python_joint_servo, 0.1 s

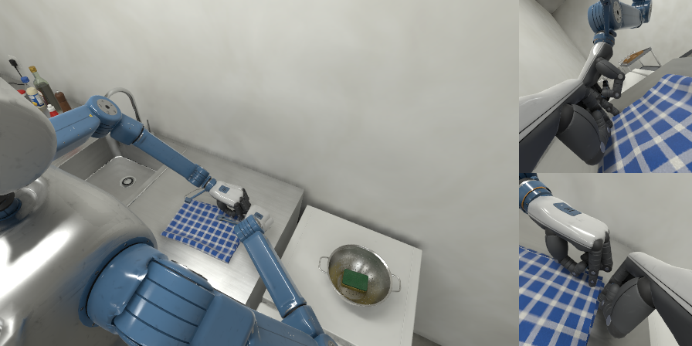R joints 16 39 -51 114 8 -61 65, 606 -115 79, 4 22 -98, 100 0 4, 0, tips 30 62 114, 24 67 177, 9 62 106, -14 57 94, -31 55 85. L joints 75 23 -129 79 31 31 36, 633 -69 80, -1 -50 -87, -1 87 -50, 0, tips 30 -62 114, 24 -68 177, 9 -62 105, -15 -58 94, -31 -55 85. Torso joints 637. Camera -10 -437 1149, 63 29 -72, 45 -89 3
right.servo_j([0.278, 0.679, -0.891, 1.990, 0.141, -1.062, 1.139])
right.gripper.move(0.000)
right.move_thumb(0.030, 0.062, 0.114)
right.move_index(0.024, 0.067, 0.177)
right.move_middle(0.009, 0.062, 0.106)
right.move_ring(-0.014, 0.057, 0.094)
right.move_little(-0.031, 0.055, 0.085)
left.servo_j([1.307, 0.403, -2.253, 1.371, 0.540, 0.548, 0.631])
left.gripper.move(0.000)
left.move_thumb(0.030, -0.062, 0.114)
left.move_index(0.024, -0.068, 0.177)
left.move_middle(0.009, -0.062, 0.105)
left.move_ring(-0.015, -0.058, 0.094)
left.move_little(-0.031, -0.055, 0.085)
torso.move(0.637)

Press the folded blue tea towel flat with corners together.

right.servo_j([0.278, 0.678, -0.892, 1.987, 0.140, -1.062, 1.138])
right.move_thumb(0.030, 0.063, 0.114)
right.move_index(0.023, 0.070, 0.178)
right.move_middle(0.009, 0.061, 0.106)
left.servo_j([1.306, 0.400, -2.254, 1.362, 0.539, 0.552, 0.635])
left.move_thumb(0.031, -0.063, 0.114)
left.move_index(0.024, -0.067, 0.177)
left.move_little(-0.031, -0.055, 0.084)
